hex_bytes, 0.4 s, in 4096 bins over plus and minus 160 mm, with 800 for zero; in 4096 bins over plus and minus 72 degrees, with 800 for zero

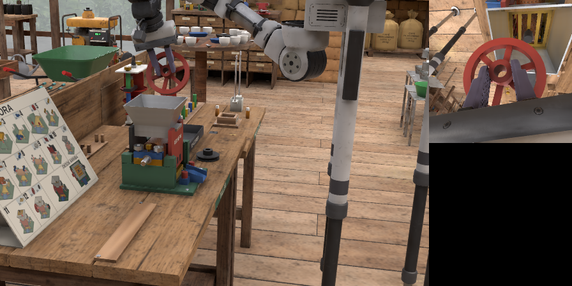R -125 268 1493, 26 93 25, -97 25 7, 29. Base. Camera 1399, 1 30 95, 100 -2 0

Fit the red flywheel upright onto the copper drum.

CD89C079D83D67484EFFC800800800
